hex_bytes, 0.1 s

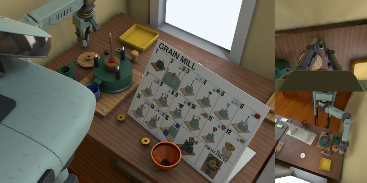R -234 954 1206, -15 98 15, 71 0 70, 19. Base. Camera 1004, 0 73 68, 100 1 0

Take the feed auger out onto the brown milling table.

80180180C800800800E23800800800
